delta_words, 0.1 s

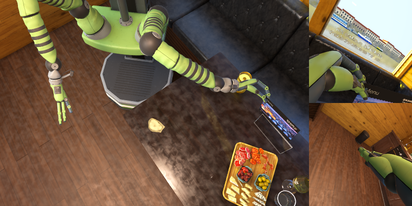R -595 1296 555, -25 96 -9, 18 -5 -98, 31, tips 63 122 85, 27 162 112, 4 174 119. L 472 1156 492, 70 35 -62, -70 18 -69, 0, tips 15 -37 146, 23 -50 144, 6 -49 143. Camera 1417, -5 92 39, 100 6 0

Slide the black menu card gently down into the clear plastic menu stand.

R right 0 close 1t500500500i500499500m500499500 L down 6t500490499i499505498m500505497
